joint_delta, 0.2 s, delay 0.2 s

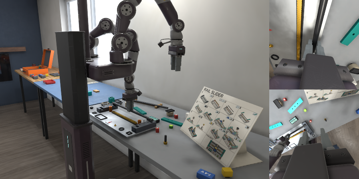R joints 34 10 11 127 0 32 -14, 303 -353 390, 0 0 -100, -35 -94 0, 39. L joints -45 52 49 88 -1 -10 136, 247 -1 66, 0 0 -100, 100 0 0, 14. Torso joints 909. Base. Camera -586 -1141 567, 59 77 -24, 79 -61 -1

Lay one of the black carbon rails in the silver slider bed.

R501500500500500500499500 L505512502491528496467486 B500500500
